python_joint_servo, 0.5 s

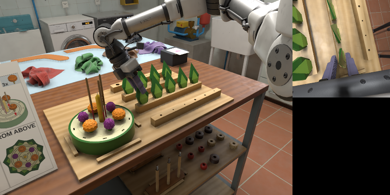R joints 35 103 -108 94 -76 100 -39, 708 4 928, -30 -36 -88, -95 1 31, 23. Torso joints 678. Base. Camera 153 367 1273, 71 -50 -50, -59 -81 -3
arm.servo_j([0.616, 1.803, -1.883, 1.645, -1.318, 1.737, -0.673])
arm.gripper.move(0.023)
torso.move(0.678)
base.move(0.000, 0.000, 0.000)

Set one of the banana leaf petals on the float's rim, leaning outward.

arm.servo_j([0.616, 1.804, -1.883, 1.646, -1.318, 1.736, -0.672])
arm.gripper.move(0.000)
